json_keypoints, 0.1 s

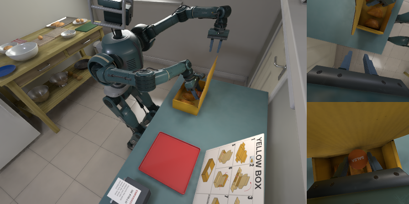R 542 12 78, 50 -1 -87, -1 -100 0, 54. L 548 260 249, 1 -14 -99, -100 -2 -1, 34. Base. Camera 649 -699 755, -36 58 -73, 89 46 -7
{"right": {"points": [481.6, 12.9, 182.1, 542.2, 48.9, 78.2, 541.1, -25.5, 78.4]}, "left": {"points": [546.8, 276.8, 367.9, 520.9, 259.1, 249.0, 575.1, 260.2, 249.4]}, "base": [0.0, 0.0, 0.000]}

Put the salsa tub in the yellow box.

{"right": {"points": [481.6, 12.9, 174.1, 542.2, 48.0, 70.2, 541.1, -24.6, 70.3]}, "left": {"points": [546.6, 276.8, 368.2, 520.8, 259.1, 249.3, 574.9, 260.1, 249.7]}, "base": [0.0, 0.1, 0.000]}
